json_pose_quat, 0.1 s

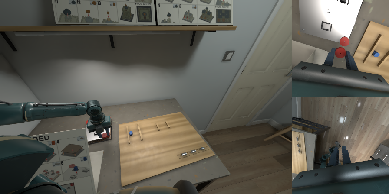R 286 -467 281, 0 -1 -100, -50 -86 1, 12. L 352 373 78, -1 0 -100, 61 -79 0, 32. Base. Camera 112 29 591, 77 27 -58, 33 -94 0
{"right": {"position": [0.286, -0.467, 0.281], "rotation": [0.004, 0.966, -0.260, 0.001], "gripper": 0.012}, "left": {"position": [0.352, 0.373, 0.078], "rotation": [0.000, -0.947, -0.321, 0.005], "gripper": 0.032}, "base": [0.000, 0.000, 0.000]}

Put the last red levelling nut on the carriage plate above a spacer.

{"left": {"position": [0.332, 0.425, 0.075], "rotation": [0.001, -0.953, -0.304, 0.005], "gripper": 0.023}}
